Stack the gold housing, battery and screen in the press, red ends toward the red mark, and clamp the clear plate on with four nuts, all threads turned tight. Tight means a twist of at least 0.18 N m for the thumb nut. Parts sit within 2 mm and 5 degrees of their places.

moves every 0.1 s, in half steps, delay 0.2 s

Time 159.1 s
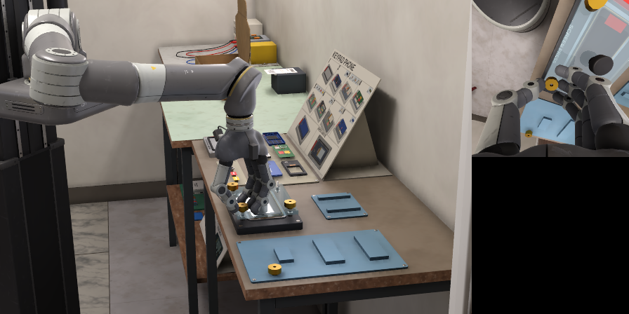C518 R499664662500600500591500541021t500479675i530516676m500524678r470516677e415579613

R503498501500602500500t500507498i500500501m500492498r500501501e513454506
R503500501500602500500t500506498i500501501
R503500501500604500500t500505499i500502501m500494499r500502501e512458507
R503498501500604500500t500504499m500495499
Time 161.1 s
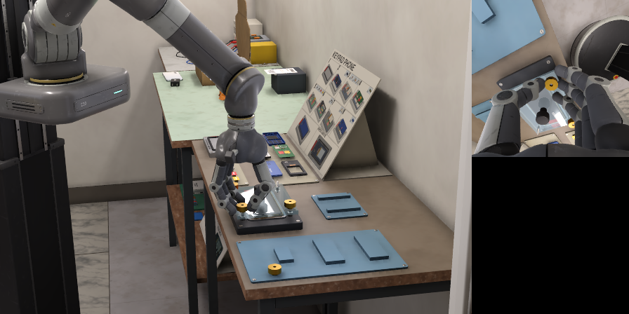C518 R500664663500600500410500543022t500478676i530516676m500523678r470516677e433529632

R498498501500608500500i500501501
R498498501500608500500e525468544
R498498501501606502500t500506498
R498498501501606502500
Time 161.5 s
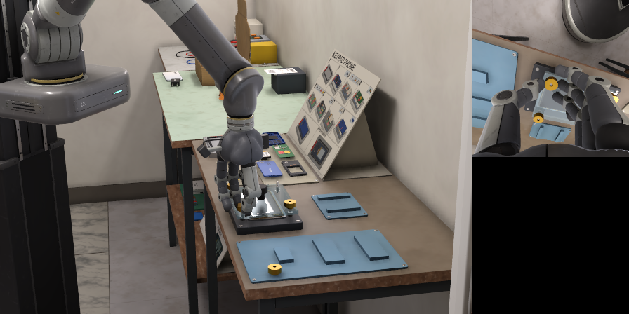C518 R499664662500600500471500596022t500478676i530517677m500523678r470516677e438520642

R498500501500608500500
R499498503500608500500
R499498503500606500500
R501498502500586500500
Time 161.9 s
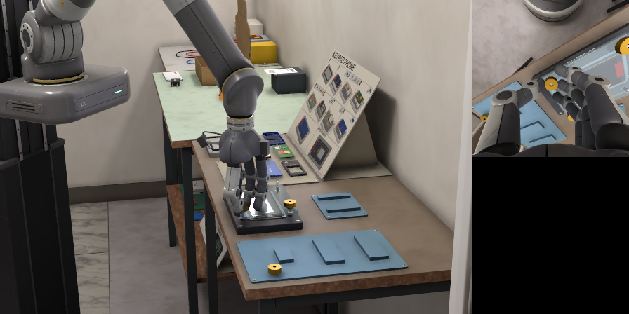C518 R499664662500600500551500586022t500478676i530517677m500523678r470516677e444514652

R501498502500544500500
hold
Rt500505498
hold
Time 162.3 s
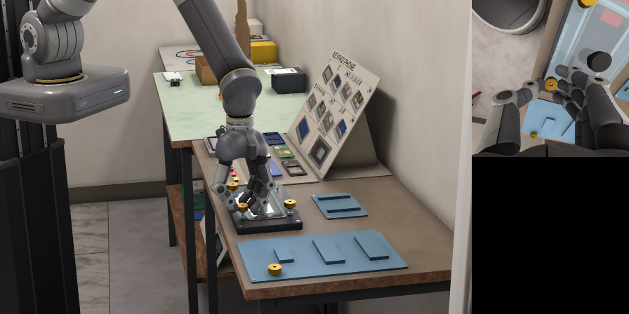C518 R499664663500600500591500542022t500478676i530517677m500523678r470516677e447511660

Rt500503499m500497499
R500498500500496500500t500501500m500499500
R500498500500484500500t500499500i500502500m500502500r500502500
R500500500500464500500t500498500i500503500m500503500r500503500
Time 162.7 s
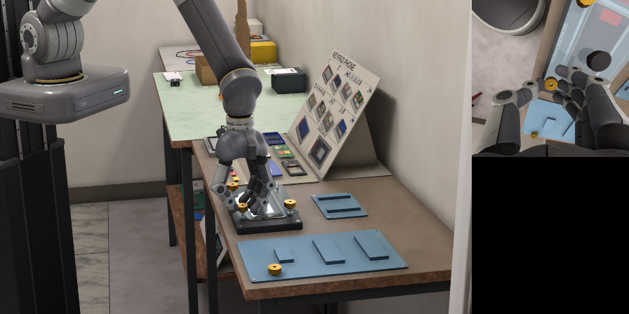C518 R499664663500600500591500542022t500477676i530517677m500523678r470516677e448511660

R500500500500440500500t500496500i500505500m500504500r500504500
R502500499500414500500m500502500
R500500500500398500500i500502500m500499500r500502500e475522452
R499500498500394500500i500503500r500503500
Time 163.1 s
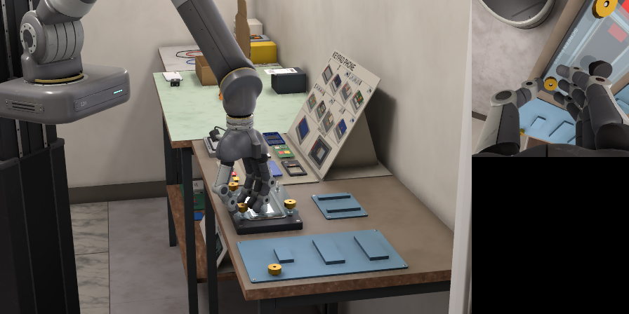C518 R499664663500600500576500565028t500475676i530520677m500526678r470519677e446512657

R499500498500392500500r500503501
R502500499500392500500r500503501e475530452
R500502500500392500500i500502501r500503501
R500502500500392500500e475536452
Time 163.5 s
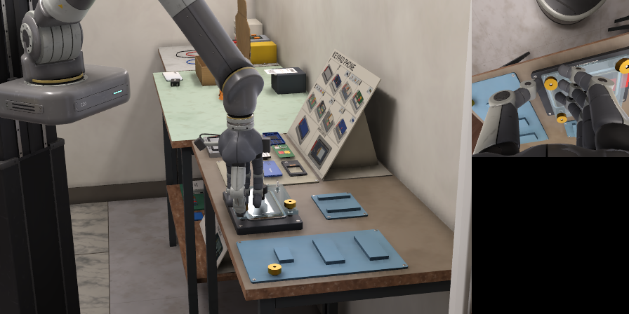C518 R499664663500600500506500600029t500473676i530523677m500525678r470522677e441517647

R501500502500392500500
R501500502500392500500e477540458
R500500500500392500500
R500500500500392500500e474542462
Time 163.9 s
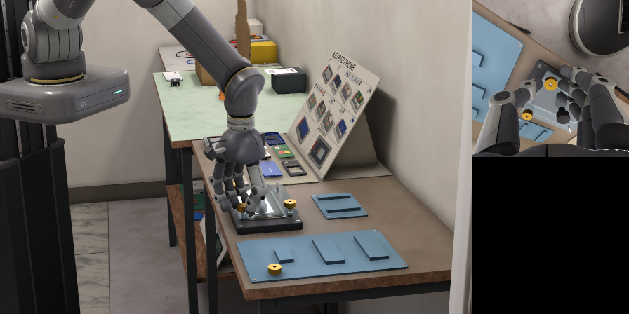C518 R499664663500600500430500572029t500473676i530525678m500525678r470525678e435525637

R500500500502392499500
R500500500502392499500e477546465
R500500500500392500500
R499502503500392500500e481546472
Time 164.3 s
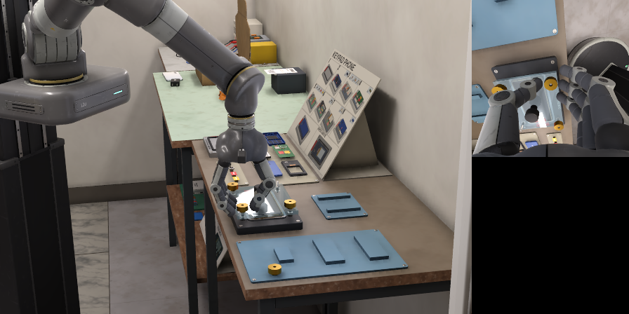C518 R500664663500600500400500496029t500473676i530525678m500525678r470525678e430534628

R499502503500394500500e478550471
R498500501500396500500
R500500500500396500500e480544477
R500500500500398500500
